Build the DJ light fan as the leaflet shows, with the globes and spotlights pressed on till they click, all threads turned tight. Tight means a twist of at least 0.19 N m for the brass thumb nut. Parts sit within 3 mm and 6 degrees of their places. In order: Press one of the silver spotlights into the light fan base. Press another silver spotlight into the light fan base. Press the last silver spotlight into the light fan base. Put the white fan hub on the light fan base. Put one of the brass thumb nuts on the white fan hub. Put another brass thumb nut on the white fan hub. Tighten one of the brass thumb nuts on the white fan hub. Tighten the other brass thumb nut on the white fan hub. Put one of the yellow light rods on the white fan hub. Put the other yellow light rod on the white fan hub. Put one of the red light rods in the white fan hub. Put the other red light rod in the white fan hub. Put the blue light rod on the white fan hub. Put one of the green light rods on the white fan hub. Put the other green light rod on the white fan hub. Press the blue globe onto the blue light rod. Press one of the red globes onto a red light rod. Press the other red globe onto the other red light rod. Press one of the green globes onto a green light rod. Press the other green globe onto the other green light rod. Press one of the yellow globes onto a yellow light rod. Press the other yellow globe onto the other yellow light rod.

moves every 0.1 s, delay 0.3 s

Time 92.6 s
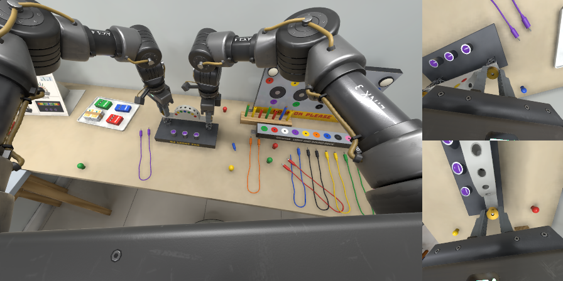C558 R496634368500600500508500600024e545544337 L449635375500600500428500569024e417535332

hold
R501497500 L500497500
R501490499 L499490500500500500500
R501482500500501500500e501484499 L499480499500497500500
R502475504501504501500e504478499 L500466499500487499500
R505472509502508502483e508477499 L501454500500477498483
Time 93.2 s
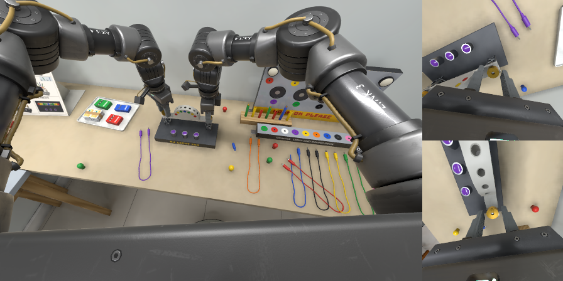C558 R497633368500600500509500600037e545542337 L450633375500600500428500569037e416534331

R512472520503516503500e515483500 L507450503500472497500
R517475528504521504500 L512454505500472497500
R516481529504519505500 L514465507500478497500
R512489521503513504500 L512477507499486498500
R506495510501507502500 L507489504499493499500
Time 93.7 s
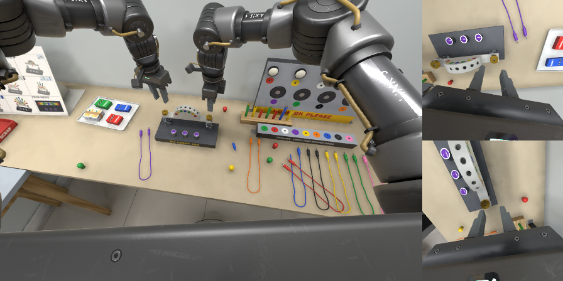C557 R501618376496600505530496595020e551533337 L452610377504600502407503537020e414522329

hold
hold
hold
hold
hold
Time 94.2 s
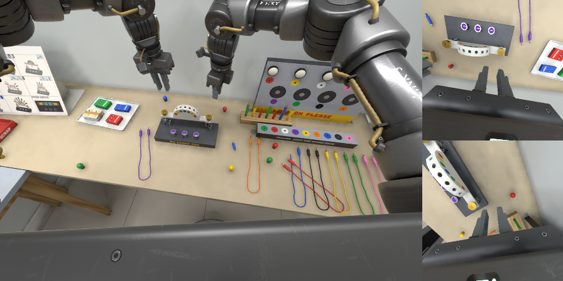C558 R504615381493599508542496591020e554532337 L455604378505600502403505524020e416520328

hold
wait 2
B500500496
R500500500 L501500500 B500500485
B500500469
R503500500 L503500500 B500500453
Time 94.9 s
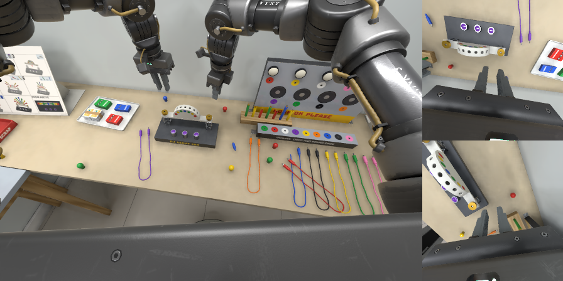C558 R504615381494599508542495591020e554532337 L455604378505600502403505525020e417520328

L504500500500500501500 B500500441
R504500500 L504500500 B500500433
B500500429
R500500499501501500500 B500500431
B500500435
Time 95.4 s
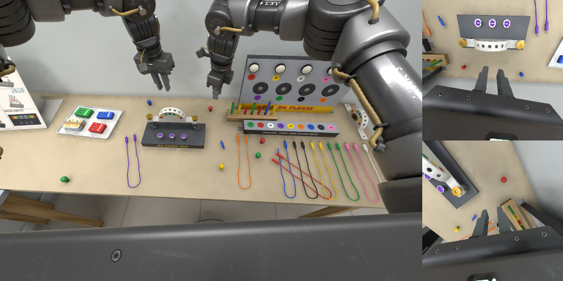C558 R505616381494599508542495591020e558532336 L456604378505600502403505525020e420520330

R499499500500500500500 B500500443
R499499500 B500500455
B500500469
L498500500 B500500486
R497500499 L496500499
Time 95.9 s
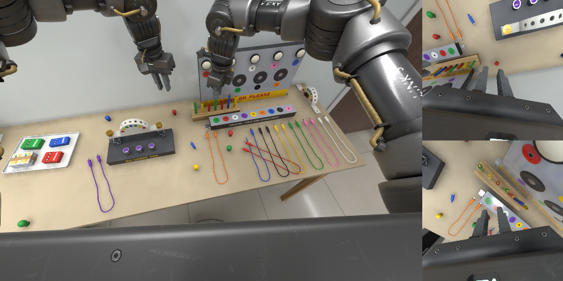C558 R505616381493599508542495590020e556532337 L456604378505600501403504524020e418520330

hold
R498500500
L501499500
hold
hold
